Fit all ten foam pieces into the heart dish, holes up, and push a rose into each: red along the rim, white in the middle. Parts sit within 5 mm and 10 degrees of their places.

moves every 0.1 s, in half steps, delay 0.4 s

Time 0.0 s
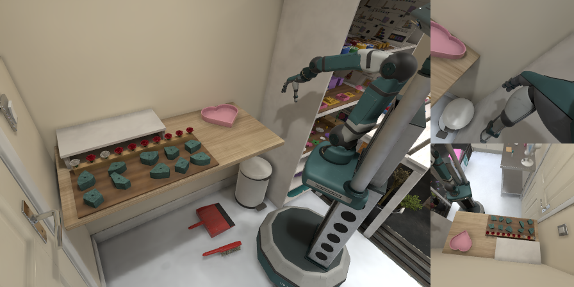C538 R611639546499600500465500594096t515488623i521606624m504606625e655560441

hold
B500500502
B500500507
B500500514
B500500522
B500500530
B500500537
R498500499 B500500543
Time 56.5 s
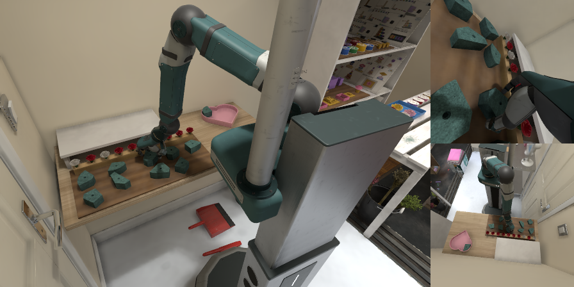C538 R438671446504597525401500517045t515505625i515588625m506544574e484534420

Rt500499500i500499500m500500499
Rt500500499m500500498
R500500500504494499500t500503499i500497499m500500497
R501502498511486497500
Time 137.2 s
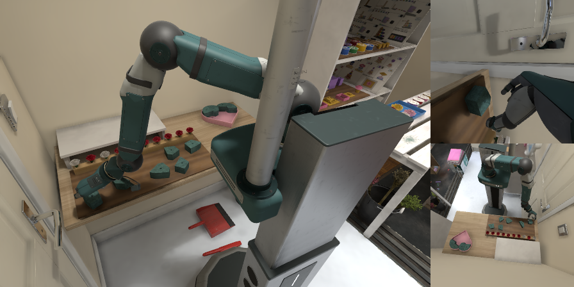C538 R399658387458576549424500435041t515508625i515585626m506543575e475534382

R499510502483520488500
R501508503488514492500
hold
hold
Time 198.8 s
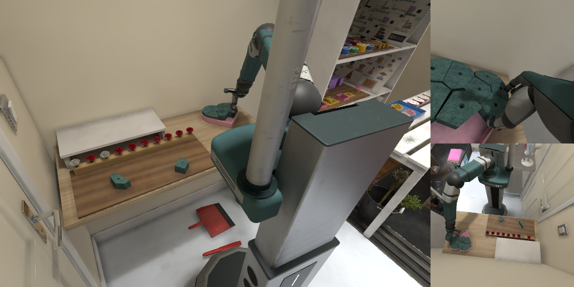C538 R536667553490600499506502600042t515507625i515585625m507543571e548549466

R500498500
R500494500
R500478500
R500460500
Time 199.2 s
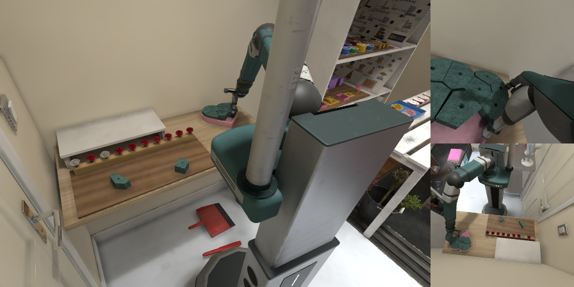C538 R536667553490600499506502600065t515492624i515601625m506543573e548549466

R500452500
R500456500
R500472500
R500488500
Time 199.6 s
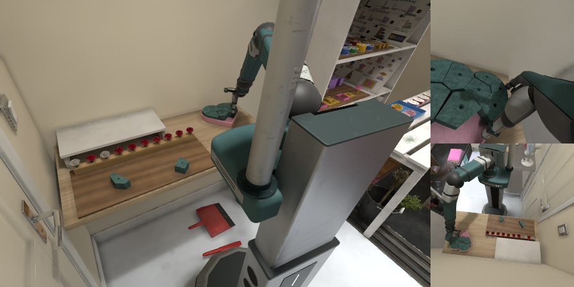C538 R536666553490600499506502600065t515492624i515601625m506543574e548548466

hold
hold
R488492486500498500500
R472486468500496500500
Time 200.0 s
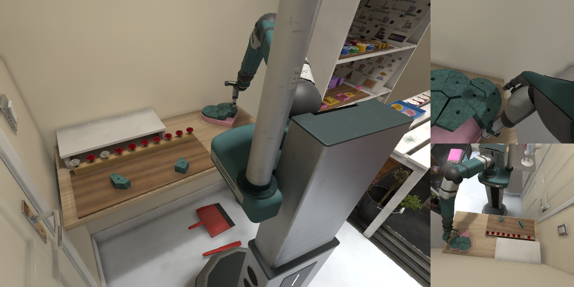C538 R536657553490600499506501600065t515492624i515601625m506543574e548541464

R451484442502492501500
R434488422501490503500
R421494406499488504500
R413498397499488504500
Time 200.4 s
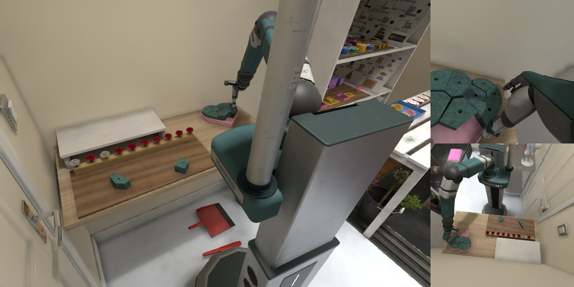C538 R535656552490599499505502600065t515492624i515601625m506543574e548540463

R410500394498486506500
R408500393498486506500
R406502392498484506500
R405502390498482506500
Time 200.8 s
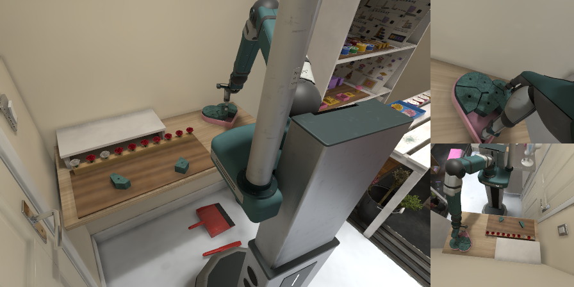C538 R521654535488599499498501600065t515492624i515601625m506543574e541530459

R406500392498482506500
R406500392498480506500
R406502392498478506500
R406502392498478506500
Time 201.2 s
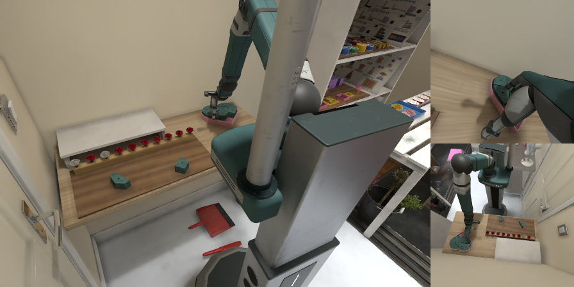C538 R503654514485599498487500599065t515492624i515601625m506543574e531523453

R404500392496476505500
R404500392496476505500
R405500390496474505500
R405500390498474506500
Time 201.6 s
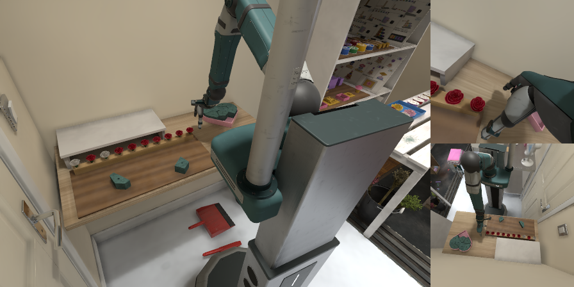C538 R485654492482598495473500596065t515492624i515601625m506543574e520519445

R405500390498474506500
R405502390496474505500
R406502388496474505500
R406502388496474505500
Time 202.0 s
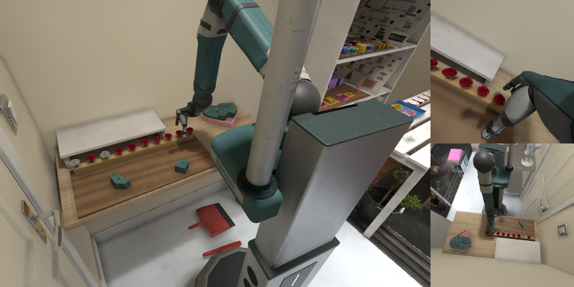C538 R466654471481598490457501590065t515492624i515601625m506543574e508518436

R407500391496476505500
R406500388496476505500
R407500391496476505500
R409502391497476503500
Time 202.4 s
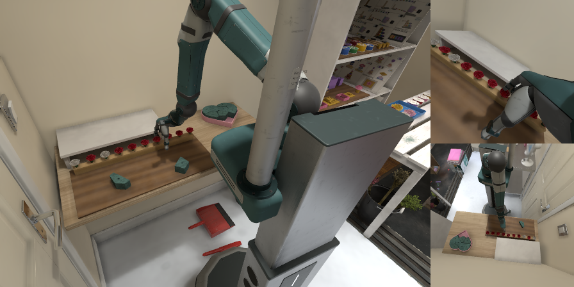C538 R448654449480597485441500581065t515492624i515601625m506543574e497518425

R416514400495480503500
R427524414497482503500
R449528437497488501500
R468524461499492502500
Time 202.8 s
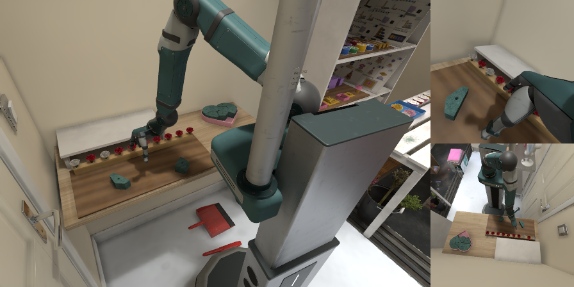C538 R429654427480596479428500569065t515492624i515601625m506543574e488520412

R485514481
R496506492
hold
R500500500500500500500
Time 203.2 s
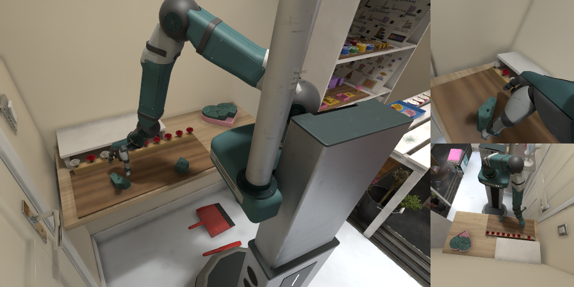C538 R416659412482595475421501561065t515492624i515601625m506543574e481526403

R500500500
hold
R500502500
R500514500503494497500
R498526499508490496500
R498536499508490496500
R500538500505492497500
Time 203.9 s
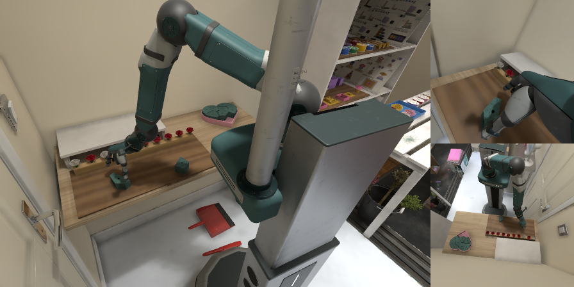C538 R415660411482595475420500560065t515492624i515601625m506543574e479529402

R500534500
R500528500
R500516500500500500500
hold
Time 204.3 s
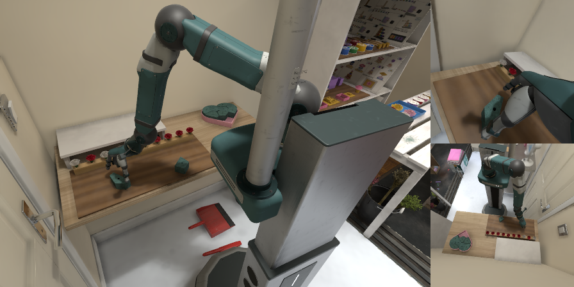C538 R414665411485596478417500556065t515492624i515601625m506543574e478532402

R502500501
hold
hold
hold
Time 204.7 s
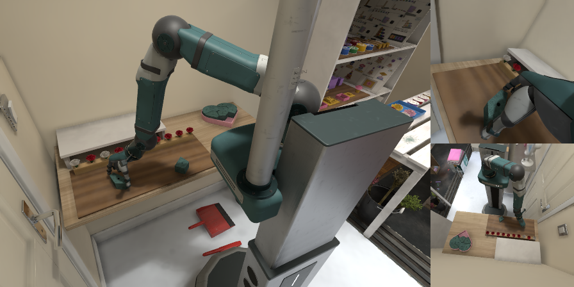C538 R415671411486597479416500554065t515492624i515601625m506543574e476537402

Rt500513500i500487500
hold
Rt500511500i500489500
Rt500499500i500500501
Rt500500501i500499501m500500499
Rm500500498
R500500500497504501500t500504500i500496500m500500497
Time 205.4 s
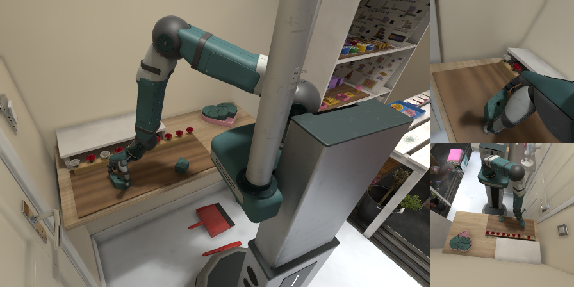C538 R415671411486597479416500554053t515500624i515592625m506543574e476537402

R502502501494508505500
R504504501489518509500
R505504504481526513500
R505504504477532520500
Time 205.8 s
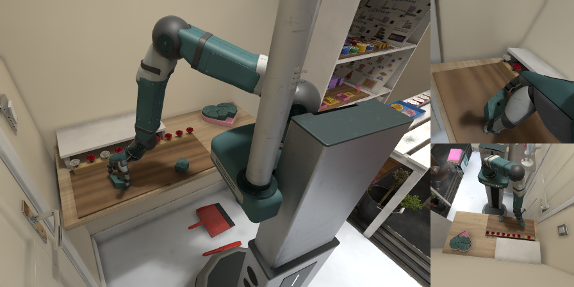C538 R415671411486597479416500554054t515499625i515592626m506543573e476537402

R507504504473534525500
R508504502473534527500
R508504502476530528500
R508504502481522526500
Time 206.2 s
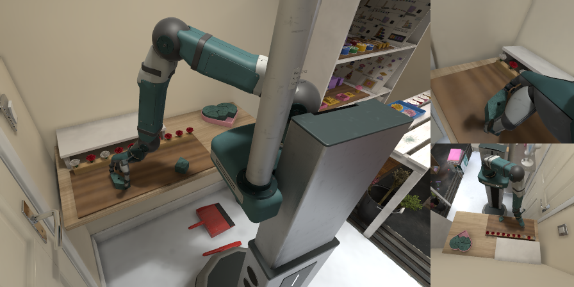C538 R415671411478594473423500563052t515500624i515592626m506543571e475539403

R506504502486516519500
R502502501492510512500
hold
R500500500499500502500
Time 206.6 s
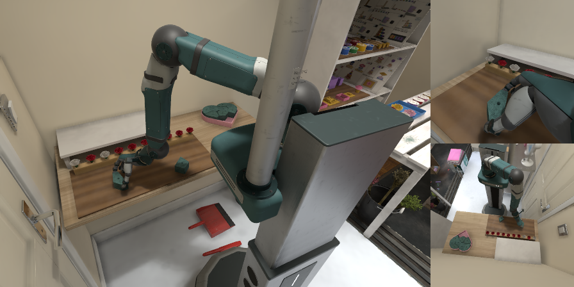C538 R415671411455582465439500579052t515501624i515591626m506543571e474544404

hold
hold
Rt500501500i500499500
Rt500499500i500501500
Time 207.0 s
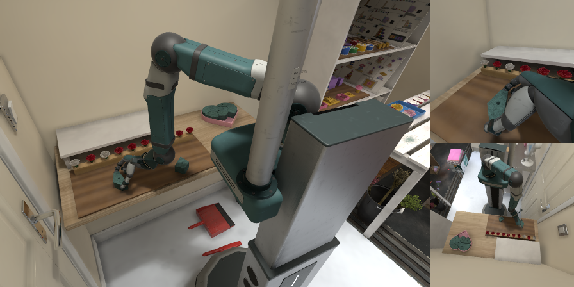C538 R415672411444574463445500584051t515501624i515591626m507543571e473547404

Rt500498500i500502500
Rt500495500i500505500
Rt500492500i500508500m500500501
Ri500507500m500500502
Rm500500503
hold
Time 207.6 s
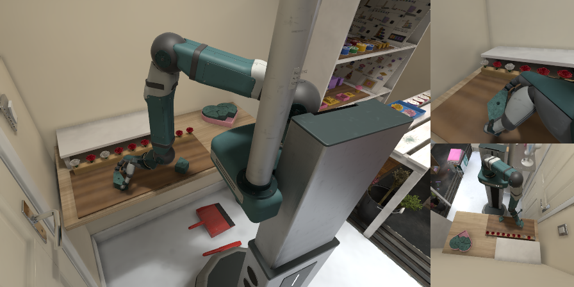C538 R415672411444574463445500584053t515499624i515593626m507543571e473547404

Ri500501500
R500498500
R500488500
R500472500
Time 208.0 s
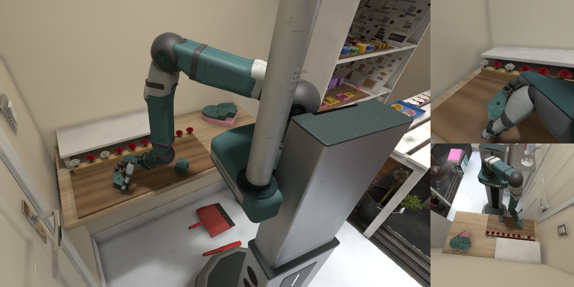C538 R415672411444574463445500584064t515492624i515599626m506543574e473547404

R500466500504494493500
R498474499512486483500
R494484498522476471500
R491492495530464465500
R491494495536454465500
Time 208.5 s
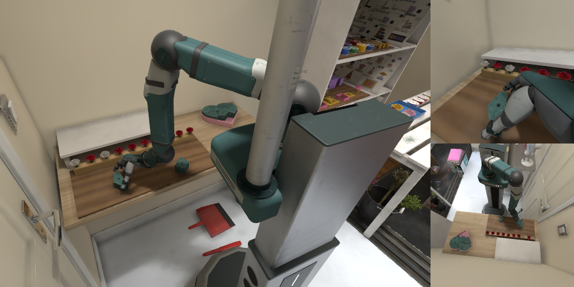C538 R415669411444574463445500584065t515492624i515601625m506543574e474545404

R492494493538450466500
R494494494539446470500
R494496492539444477500
R494498492539442483500
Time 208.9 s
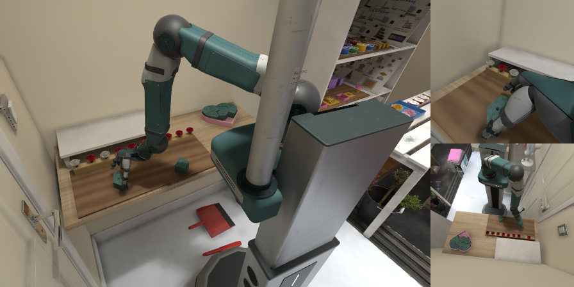C538 R415666411464587467433500574065t515492624i515601625m506543574e476536403

R497500491540442487500
R499500491541440490500
R501500490542440494500
R503500490542442501500
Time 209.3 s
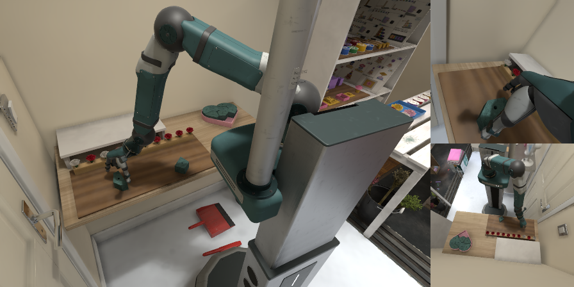C538 R415665410493599485410500544065t515492624i515601625m506543574e478532401

R505502491544444506500
R505504491545446510500
R505504491544452512500
R506508494538462514500
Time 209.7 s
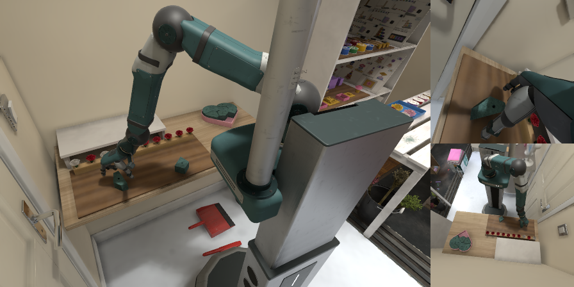C538 R415665409500598517400500497065t515492624i515601625m506543574e477532398

R506514495528472511500
R503522497518484508500
R501528498
R500524500501498503500
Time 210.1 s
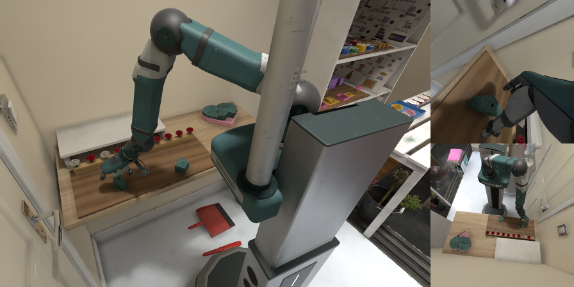C538 R415666409484590541406500465065t515492624i515601625m506543574e476533396

hold
R502502501500500500500
hold
hold
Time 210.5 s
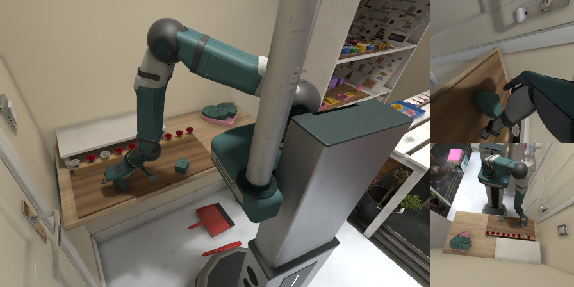C538 R415669408473582551412500453065t515492624i515601625m506543574e474538395

hold
Rt500513500i501489500
hold
Rt500511500i500490500
Rt500511500i500490500
Rt500512500i500489500
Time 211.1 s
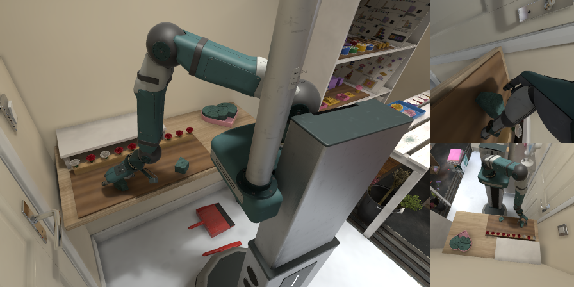C538 R415671409473582551412500453065t515492624i515601625m506543574e474540395

Rt500512500i500490500
Rt500510500i500489500
Rt500509500i500488500
Rt500509500i500487500
